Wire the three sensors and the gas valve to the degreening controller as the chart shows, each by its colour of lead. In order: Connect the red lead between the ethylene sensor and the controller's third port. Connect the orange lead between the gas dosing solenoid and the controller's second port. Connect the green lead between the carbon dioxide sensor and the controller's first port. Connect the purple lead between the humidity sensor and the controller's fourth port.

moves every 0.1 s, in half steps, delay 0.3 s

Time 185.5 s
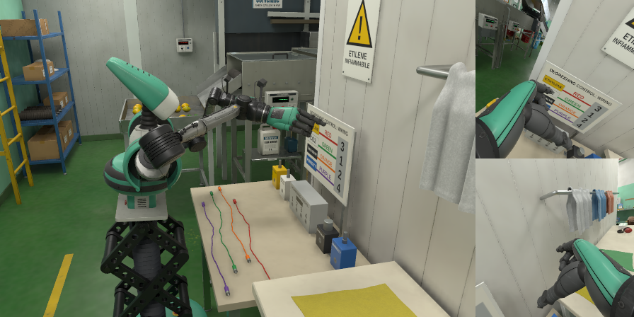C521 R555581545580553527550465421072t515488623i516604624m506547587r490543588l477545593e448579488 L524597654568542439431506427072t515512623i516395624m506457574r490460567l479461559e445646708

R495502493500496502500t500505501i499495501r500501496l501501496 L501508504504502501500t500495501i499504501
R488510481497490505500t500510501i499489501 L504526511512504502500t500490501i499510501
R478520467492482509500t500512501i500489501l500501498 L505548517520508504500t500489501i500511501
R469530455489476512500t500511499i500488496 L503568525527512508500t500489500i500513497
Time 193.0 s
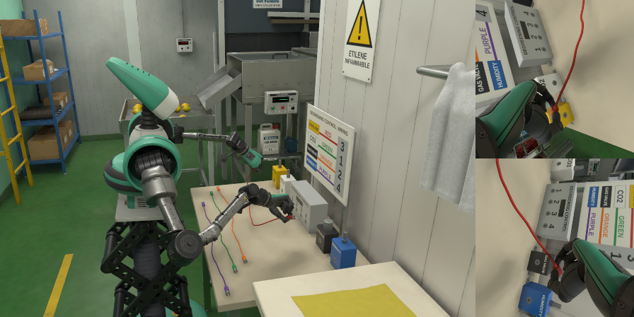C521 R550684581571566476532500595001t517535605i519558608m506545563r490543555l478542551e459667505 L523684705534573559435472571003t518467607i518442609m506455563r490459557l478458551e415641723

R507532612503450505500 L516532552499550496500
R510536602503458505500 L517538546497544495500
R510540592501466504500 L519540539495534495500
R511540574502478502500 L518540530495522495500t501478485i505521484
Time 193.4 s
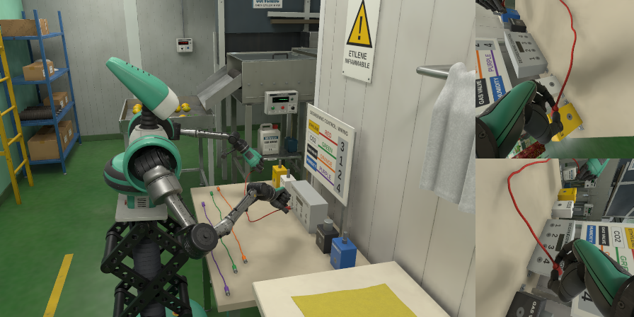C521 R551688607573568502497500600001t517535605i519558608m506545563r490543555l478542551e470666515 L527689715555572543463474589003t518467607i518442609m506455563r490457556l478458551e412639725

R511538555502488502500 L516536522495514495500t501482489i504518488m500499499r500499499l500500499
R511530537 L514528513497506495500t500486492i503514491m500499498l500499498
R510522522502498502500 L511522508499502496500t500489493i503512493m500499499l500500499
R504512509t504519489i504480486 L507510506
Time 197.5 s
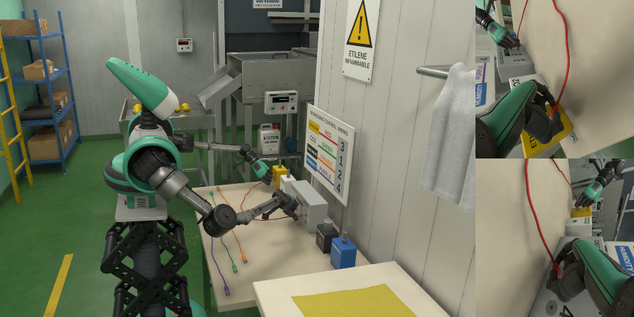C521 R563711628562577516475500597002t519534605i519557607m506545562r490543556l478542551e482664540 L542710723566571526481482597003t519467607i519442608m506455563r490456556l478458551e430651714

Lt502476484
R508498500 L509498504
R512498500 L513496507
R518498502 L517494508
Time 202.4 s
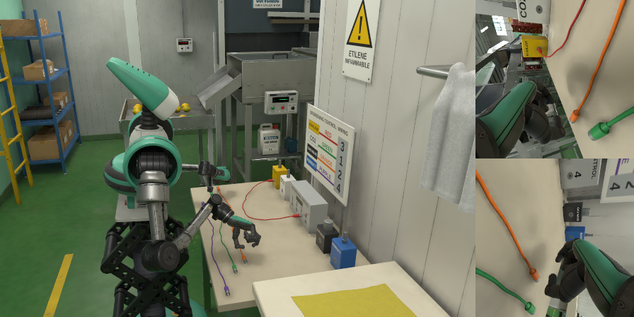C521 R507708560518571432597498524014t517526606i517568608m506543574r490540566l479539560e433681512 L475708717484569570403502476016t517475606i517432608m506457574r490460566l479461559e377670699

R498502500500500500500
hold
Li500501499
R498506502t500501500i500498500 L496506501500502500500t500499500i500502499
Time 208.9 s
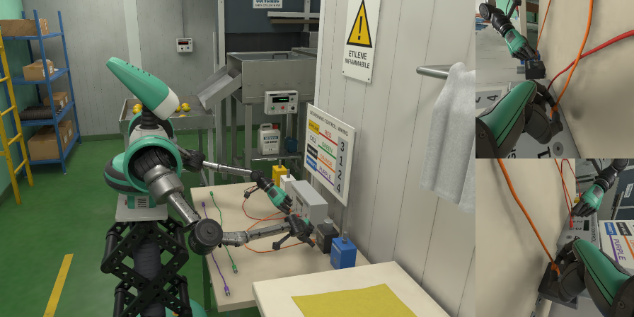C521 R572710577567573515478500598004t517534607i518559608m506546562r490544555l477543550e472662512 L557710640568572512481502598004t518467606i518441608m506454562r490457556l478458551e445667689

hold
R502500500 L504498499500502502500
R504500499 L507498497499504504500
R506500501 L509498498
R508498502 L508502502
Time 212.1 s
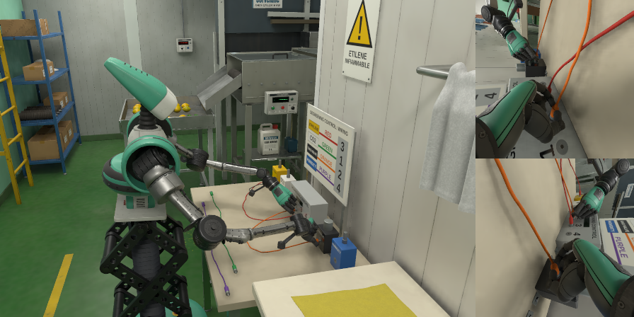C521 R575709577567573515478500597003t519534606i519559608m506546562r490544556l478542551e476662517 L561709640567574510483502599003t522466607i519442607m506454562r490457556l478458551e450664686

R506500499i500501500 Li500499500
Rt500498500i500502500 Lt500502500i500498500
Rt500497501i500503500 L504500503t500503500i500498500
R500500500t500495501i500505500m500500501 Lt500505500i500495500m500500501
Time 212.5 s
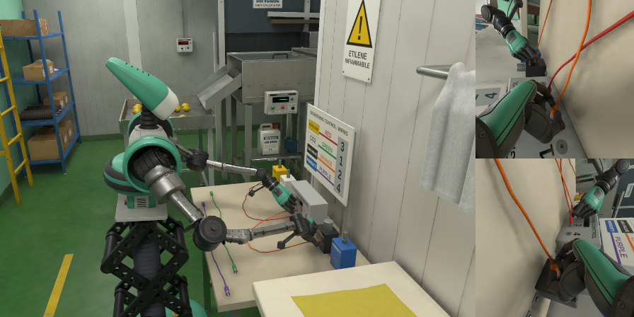C521 R576709577567573515478500598005t519533606i519559608m506546562r490544556l478542551e475662516 L561709640567573510483502598005t522467607i519441607m506454562r490457556l478458551e449665686

R490488498t499494501i499509500m500499505r500500503l500499501 L490486500t498506500i499492500m500501505r500500503l500501501
R478472496i498507500m500498507r500498506l501498505 L479472502t496504500m500502507r500501504l501502505
R458456487500508500500t498498499i498503500m500498507r500497507l500499504 L455458511500494500500m500502507r500502507l500501504
R437450481500518500500m500499507r500498504l501499506 L430452520500484500500t497501500i499499501m500501507l501501506
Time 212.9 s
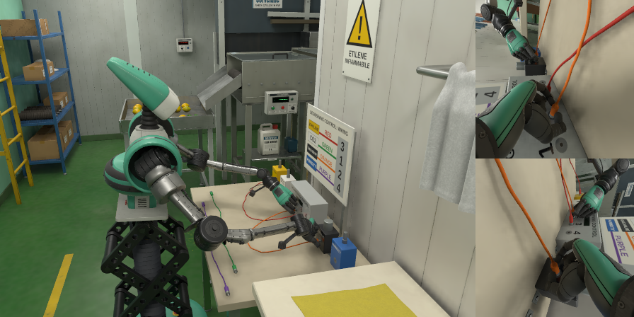C521 R576709577567573515478500598012t519528607i519565608m506545564r490544556l478541551e475662515 L561709641567573511482502598012t522472606i519436607m506455563r490457556l478459551e449665687

R425458476500532500500r500500502 L414458529502468500500r500500503
R421468479500546500500r500500502l501499504e432488435 L413468533502454500500t499500500r500500502l501501504
R418478481500554500500l500500502e425508456 L411478543500446498500m500500502r500500502l500500502e413540517
R417482479500556498500m500500501r500500502e419526475 L406482552500444498500r500501503e407540507
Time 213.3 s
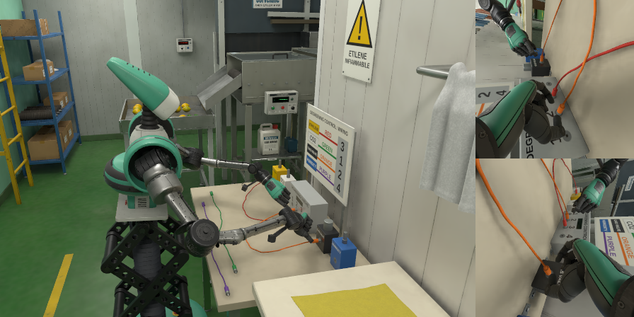C521 R565700573568573506490501600015t517526606i517568608m506543573r490541563l479539557e466658501 L549700645565573519472501596015t518474606i517432608m506457572r490459563l479461557e438666697

R415488474500556498500r500500501l500500501 L399488563502444498500r500501501l500500501
R414494472500556498500r500499501 L396494566502444500500r500501501
R415500468498556498500r500499501 L396502570502446500500
R415506466498554500500 L399506575504448501500
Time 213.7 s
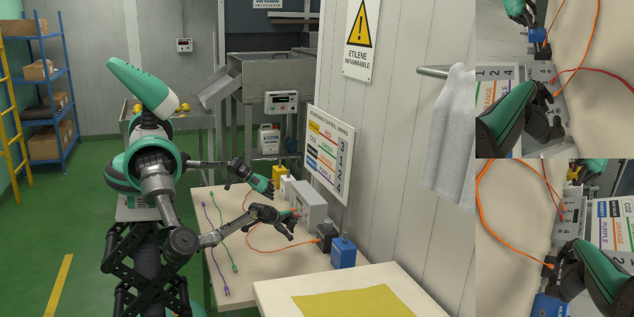C521 R547696567567572481527500596015t517526606i517568608m506543574r490541565l478539559e450662494 L529696656554573542438501579015t517474606i517432608m506457574r490459566l479461559e419673699

R417510466498552500500 L400510577504450501500
R419514467498552500500 L400514577504452501500
R421518465496552499500 L400518579502450500500
R421524465496552501500 L402522580502450500500
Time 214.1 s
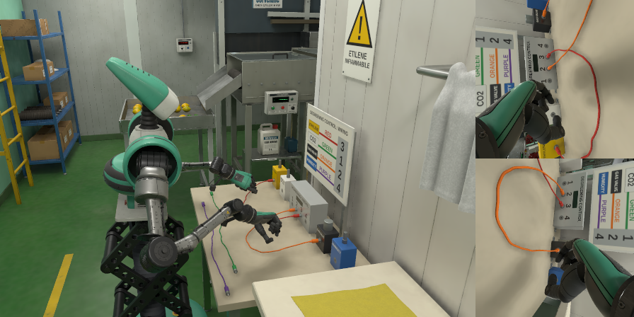C521 R530697560556572459560499580015t517526606i517568608m506543574r490540566l478539560e433670497 L507697671536572559415501552015t517474606i517432608m506457574r490460566l479461560e401674701

R423526468498552502500 L406526581504450501500
R425530470498552502500 L408528577504448503500
R432530472498550502500 L416528570504450503500
R442532476498546502500 L426530562504456501500
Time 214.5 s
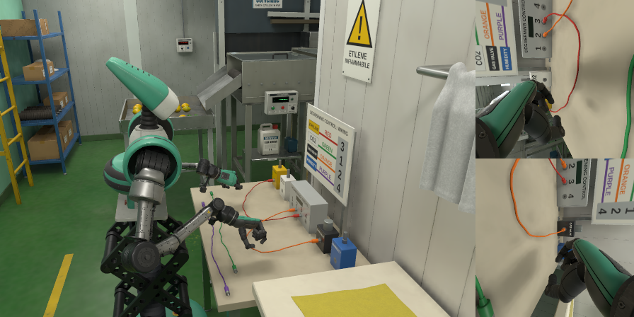C521 R514701552539571442584498554015t517526606i517568608m506543574r490540566l478539560e418676504 L487701687515572568402501521015t517474606i517432608m506457574r490460566l479461560e383669703

R451532480498536502500 L438530551504464501500
R459532483498526502500 L449530538502474502500
R469528490498516502500 L464526525502484502500
R479522494500508502500 L475522513502492502500
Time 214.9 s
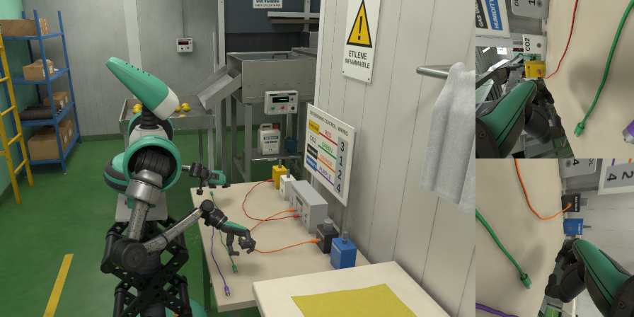C521 R501706546520571432596498526015t517526606i517568608m506543574r490540566l478539560e408678512 L471706699494571570400501491015t517474606i517432608m506457574r490460566l479461560e373667700

R488514498500504502500 L487514505502496500500
hold
hold
hold
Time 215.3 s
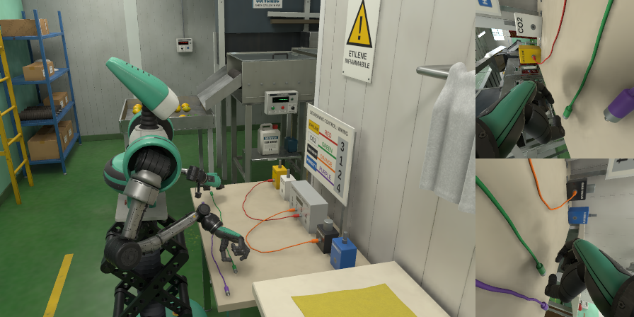C521 R496711544514571431598498519015t517526606i517568608m506543574r490540566l478539560e404678513 L465711703488571570401500483015t517474606i517432608m506457574r490460566l479461560e369665699

R496512499500496500500t500501500i500499500 L494510499t500499500i500501500
R492522498500494500500t501504499i501496498m500500499r500500499l500500499 L490522500498500500500t500496499i500504499m500500499r500500499l500500499
R492530498t500501500i500498499m500501500r500501500l501500500 L492528500t500498499i500502499m500499500r499500500l501500500
R496528499t500504499i500496499m500500498r500500499l501500499 L496528499t500496498i501504498m500500498r500500498l500500499
R500526500t500499501i500501501m500500501r500500501l500500501 L500524500t500501500i500499500m500500501r500500501l500500501
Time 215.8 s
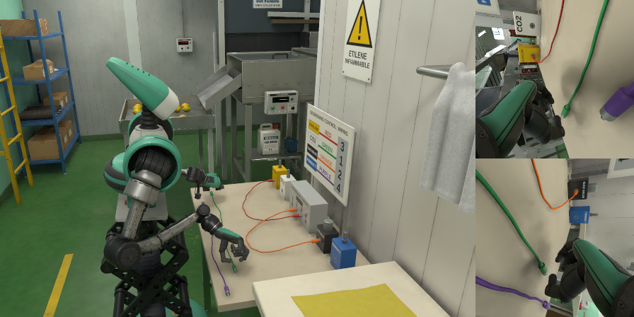C521 R495712544515571431598499520014t517526606i517568608m506543574r490540566l478539560e403677512 L464712703488571570401500483014t517474606i517432608m506457574r490460566l479461560e368665698

R500518500 L500518500
R500510500 Lm500500501r500500501
Rt500499500 Lt500501501
Li500499501
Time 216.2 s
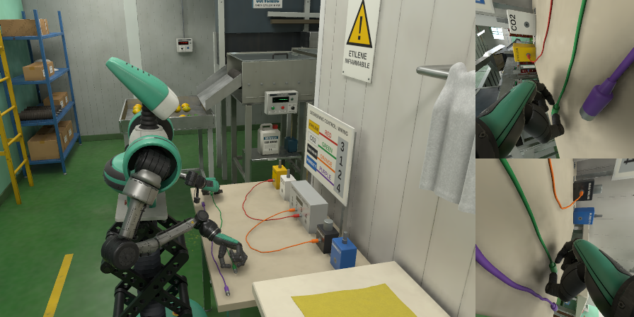C521 R495718544516570431598499521010t517529606i518565607m506543573r490540566l479539559e403677512 L463717703488571569401500483010t517471605i518435607m506457574r490460566l479461559e368666697

hold
R500502500500498502500t501502500i500498500 Lt501498501i500502501
Rt500504500i500495500 L500502498t500496501i500504501
R502500500 L502500498i500505500
Rt501503500i501495500 Lt501496500i501505500
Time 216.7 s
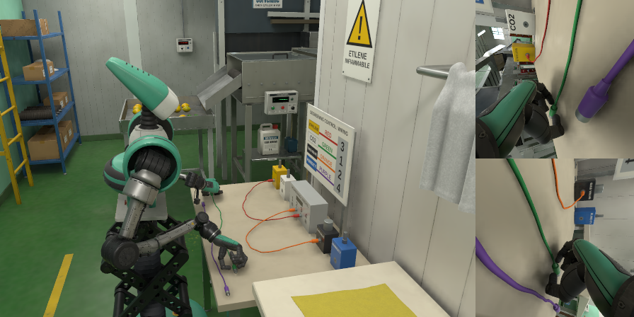C521 R495718544516571431598498521012t517528606i518566607m506543574r490540566l478539560e403677512 L463718703488571569401501483012t517472606i517434607m506457574r490460566l478461560e368666697

Rt501502500i501495500 Li501505500
Li501505500
Rt500502500i500495500 Lt500498500i500505500
Rt500502499i500497499m500500499r500500499l501500499 Lt500498498i500504498l500500499
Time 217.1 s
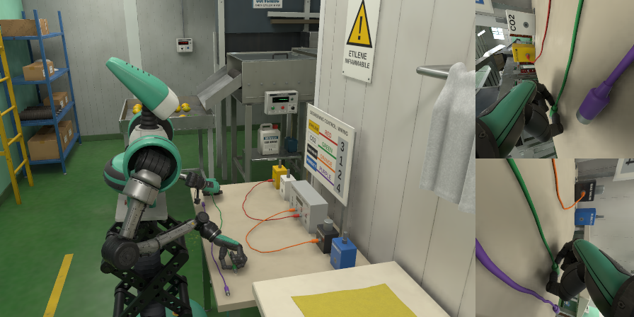C521 R495718544516571431598499522006t517532606i518562607m506543574r490540566l478539560e403677512 L464718703488571569401500483006t517468607i518438608m506457574r490460566l478461560e368666697

R500498500t501511494i502489493m500500497r500500497l501500497 L500498500t501489493i502512492m500500497r500500497l501500497
R504482501499500496500t502519488i504482487 L504482501503500507500t503480488i504519487
R513458505496500489500t502520488i504481487m500500497r500500497 L516458501506500509500t503480488i504519487m500500497r500500497
R533432517495500487500t502518491i504483490m500500497r500500497l501500497e530518512 L540432504508500512500t502482491i504517490m500500497r500500497l501500497
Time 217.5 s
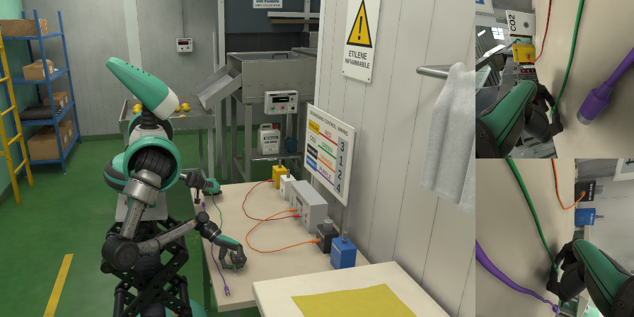C521 R495718544516571431598499522003t517533606i518559608m506543574r490540566l479539560e403677512 L464718703488571569401500483003t517467606i518441608m507457574r490460566l478461560e368666697

R555416530494498489500t501513494i502487493m500500497 L560416506506502511500t501487493i502513493m500500497r500500497
R573416544496488491500t501510495i502489494m500500497r500500497 L578414506504512509500t501489494i502511494m500500497r500500497
R578422555497474493500m500500497r500500497l500500498 L587420504503526507500m500500497r500500497l500500498
R574434564499460496500t501512493i503488493m500500497l500500498 L585432501503538505500t501486492i503513492m500500497l500500498e557488538
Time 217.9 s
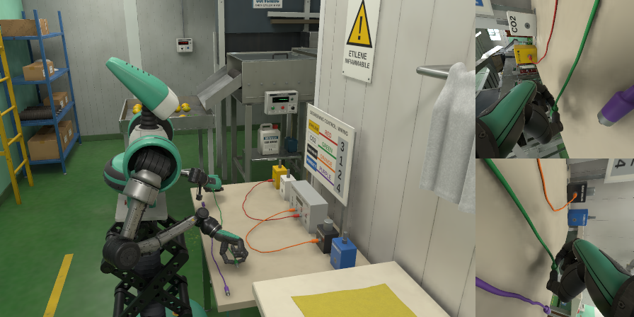C521 R500708546521568429597493522002t518534606i518559608m506543570r490540562l479539556e408680515 L468708703484568572402495483003t518467606i518441608m507457570r490460562l479461556e377671698

R569444571500450498500t501514492i503486491m500500497r500501497l500500498 L580444500502548500500t501484491i503515490m500500497r500499497l500500498
R567454581500444498500t501516491i502484490m500500497l500501498 L578454498500554500500t501482490i503517489m500500497l500499498
R565460591500442500500t502518489i501482487 L579462494498554500500t502480488i504519487
R563468601502444502500t503521487i505480486m500501498r500501499 L579470492498554498500t502478486i505521485m500499498r499499499
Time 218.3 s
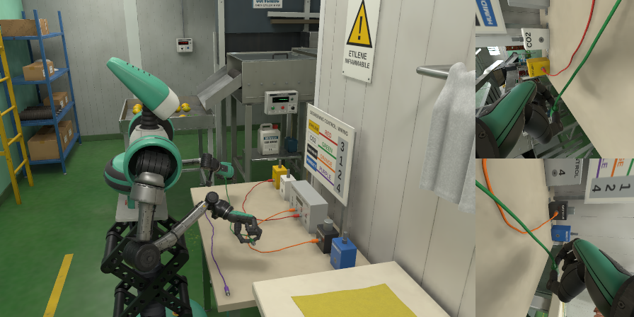C521 R515693559537565434591490541002t518534606i521559608m506543566r490540559l479539553e423684519 L486693704496565576401490503003t518467606i518441608m507457566r491460559l479461553e389670704

R559476608502444502500t503523485i504478483l500501499 L578478488496554497500t503477485i505522484l500499499
R552484615502446502500i504478484r499501499 L574484487495554497500m500499499r499499499
R545492618501446504500r499501499l500501499 L568490486494552499500r500498499l500499499
R540498621501446504500m500501500r499501499 L563500482494552499500
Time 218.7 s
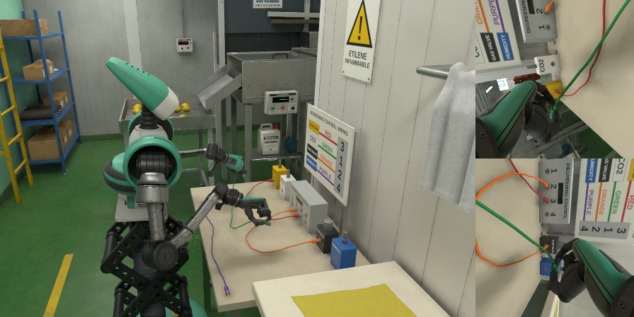C521 R529685579559565452568491572003t517534606i519559608m506544563r490541557l479540552e439684521 L503685703524565572409490539003t518467606i519441608m507456563r490459557l479460552e395663712

R536504622501446504500 L559506482494550499500
R532512623499446504500 L555514481492550498500
R527518624499446506500 L553518480492550498500
R526526622499446506500 L549526482492552498500
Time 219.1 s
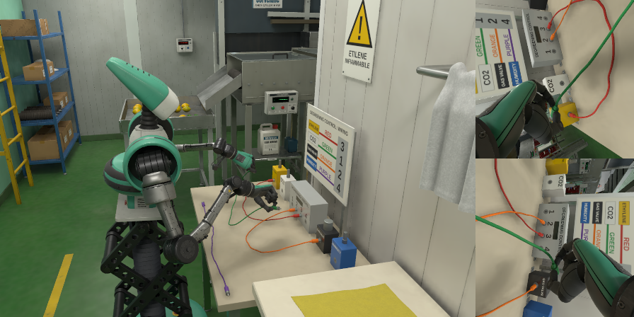C521 R538683604571566476538493592003t518534606i519559608m506545563r490542556l478541551e455682529 L518683698548567557429492570003t519467607i518442608m507455563r490457556l478459551e402656717

R522532619499448506500 L547532481494550501500
R521538606497456504500 L544538483494544501500t501476483
R519540594497464504500 L542540482492534500500
R519542575499476504500 L536540485494522501500
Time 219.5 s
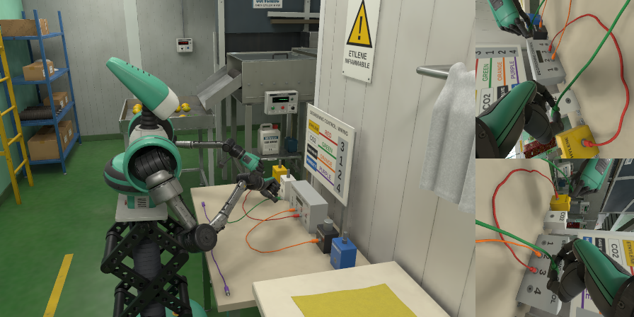C521 R544687630573568501502497600003t518534607i519559608m506545563r490542556l478541551e469676538 L530687693565568534458495591003t520467607i518442608m507455563r490457556l478459551e411653718

R516538559499486504500 L529536488496514501500
R513532537497494504500 L520530492498506502500t500480486i504518487m500499499r500499499l500499500
R510524522 L515522497498502502500t499484490i503515491m500499498r500499498l500499499
R506514511 L508512500t498489493i502511494
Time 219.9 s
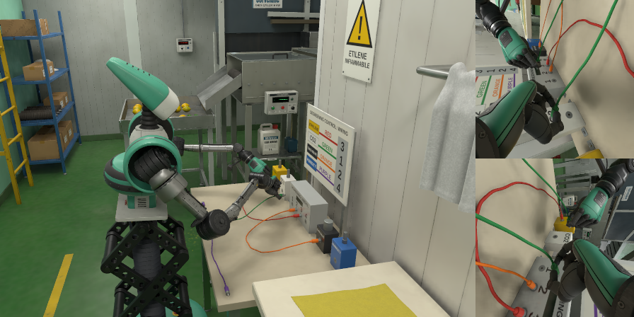C521 R548695649570570515480499598003t518534607i519559608m506545563r490542556l478541551e477671550 L538695690570570516478499598003t520467607i518442608m507455563r490457556l478459551e420659713

Rt503519488i504481487m500500499r500501499l500501500 Lm500500499r499500499
Rt502515491i503484490m500500498l500501499 Li502511493m500500501r499500500
Rt501510494i502489493
hold
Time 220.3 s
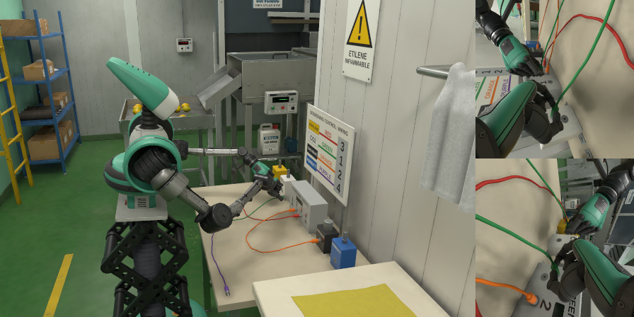C521 R549699654569571515479501598003t518534607i519559608m506545563r490542556l478541551e478670553 L541699689570571514480501598004t518466607i518442609m507454561r490456555l478458550e423660711

Rm500500501
hold
R500506500 L500506500
R502522498500498500500 L502520500
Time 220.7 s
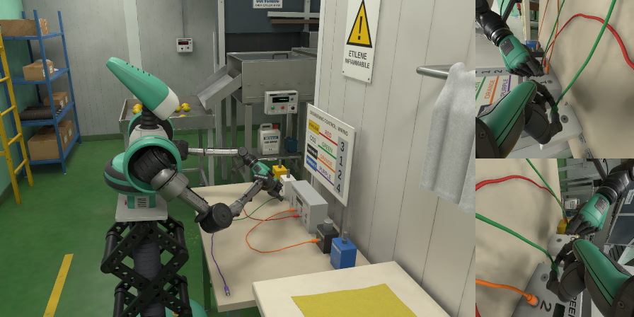C521 R549699654569571515479500598004t518533606i518559608m506545561r490543555l478542550e478670553 L541699689570570514480500598004t517466606i518441609m507454562r489457555l478458550e423660711

R504536501 L504534499500502502500
R510540500502496502500 L508540500499504504500
R514536503502496502500 L514536501499504504500
R520526502500496502500 L518526504
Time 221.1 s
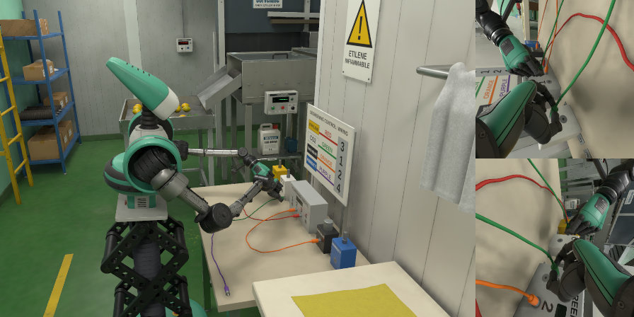C521 R550702654569571515478500598004t518533606i518559608m506545562r490543555l478542550e477670554 L541702689570570514480501598004t517466606i519441609m507454562r489457555l478458550e423661710

R518518504 L518516504500502502500
R518506504500498500500 L518508504
R514502501 L514502503
hold
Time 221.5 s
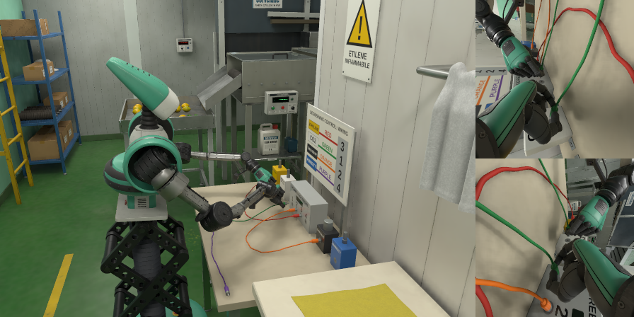C521 R553709654568572517475500597004t518533606i518559608m506545562r490543555l478542550e479668556 L544709690568572512482501598004t517466606i519441609m507454562r489457555l478458550e428663706

L502498500t502490495r500500501l500500501
hold
hold
R502498502 L502498502
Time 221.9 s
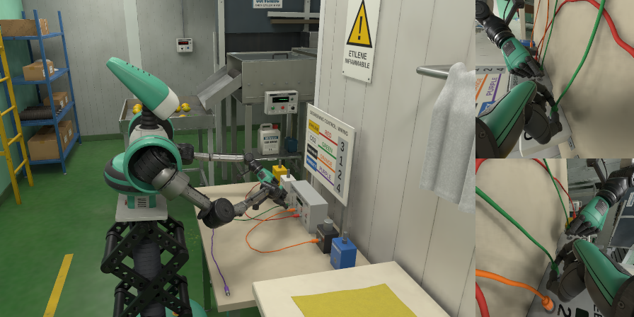C521 R555710655567572518475500597004t518533606i518559608m506545562r490543555l478542550e479667558 L547709690568572511483501598004t517466606i519441609m507454562r489457555l478458550e430663705

R504498503 L504498503
R505498503 L505498503
R508498502 L508500502
R510498502 L510498502
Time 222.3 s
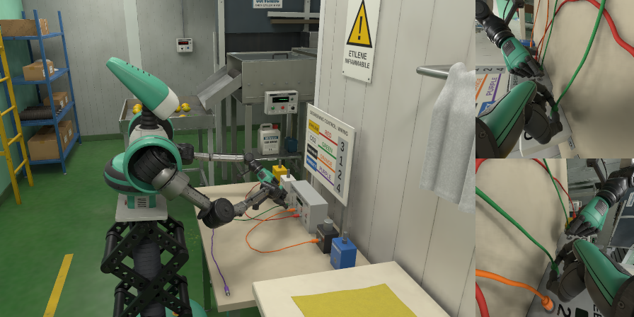C521 R555710655568572518475500597004t518533606i518559608m506545562r490543555l478542550e480667558 L547709690568572512482501598004t517467606i519441609m507454562r489457556l477458551e431663705

R508500502 L510498502t501488494i502513492
R508500502t500512494i503488493r500500501l501500501 Lt501486492i503515490
Rt500514492i503486491 Lt501483491i503517489
Rt500517491i503484490 Lt501481489i504518487
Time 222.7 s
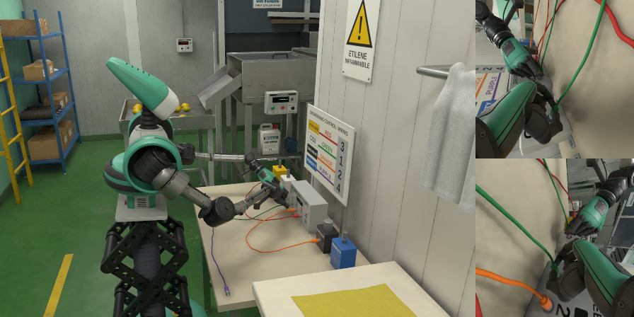C521 R557709655568572518475500597004t519533606i518559608m506545562r490543555l478542550e480666559 L548709691568572511483501598004t518467606i519441608m507454562r489457556l477458551e432663704

Rt500519489i500483488 Lt502479487i505520485
Rt501521487i503480486 L506500501t502477485i504522483
Rt501524485i505479485
R504500499 L508498502
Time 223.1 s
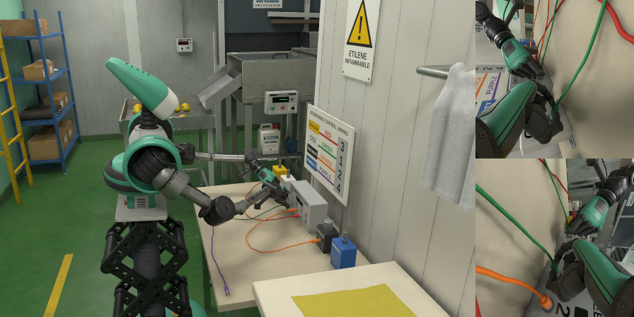C521 R557709655567572518475500597004t519533607i518558607m506545562r490543556l478542551e480666560 L548709691568572511483501598004t518467607i519442608m507454562r489457556l477458551e432663704

R508500500 L511498504
R514500501 L515498505
R518500500 L517500506
R521500498 L521500508
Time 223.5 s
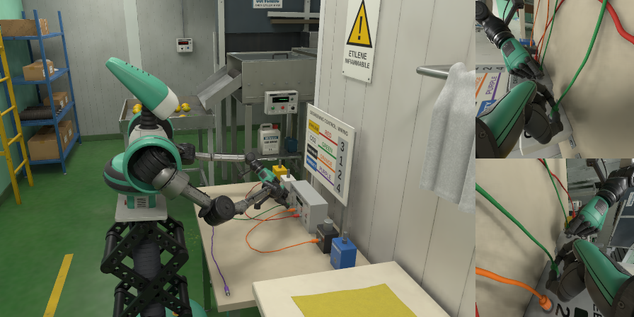C521 R557709655567572518475500597003t519533607i518558607m506545562r490543556l478542551e480666560 L549709691568572511483501598004t518467607i519442608m507454562r489457556l477458551e433663704

R523502499 L523500509
R527502499 L525498509
R527502497 L523500509
R523502497 L520500510i504522485
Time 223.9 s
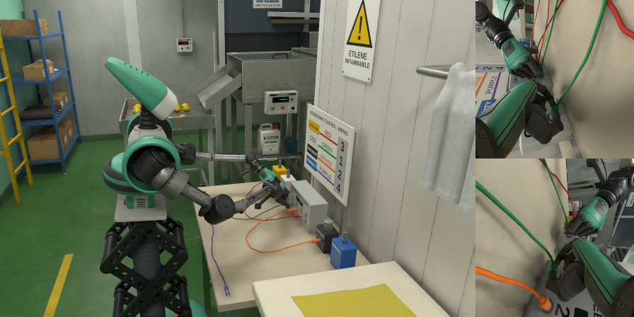C521 R558709656567572518474500597003t520533607i518558607m506545562r490543556l478542551e481664561 L549709691568572511483501599004t519467607i519442607m507454562r489457556l477458551e435663703

hold
hold
R515502497 L513502507
R511502496t500518489i503484490 L509502506t500482490i503517490
